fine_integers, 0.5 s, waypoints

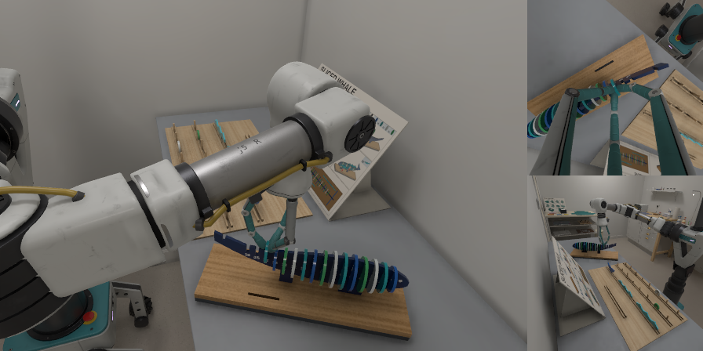R 553 -396 971, -8 5 -100, -5 100 5, 1, tips 0 -6 198, 8 5 200, -5 1 198. Base. Camera 386 -779 1429, 29 76 -59, 95 -32 5
55328,-39572,97144,813,-30615,-766,80,0,-624,19849,835,452,20004,-457,91,19836,0,0,0

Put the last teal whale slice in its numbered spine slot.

55306,-39635,98076,812,-30617,-769,642,0,-965,19885,1097,646,20043,-735,234,19858,-20,18,-2
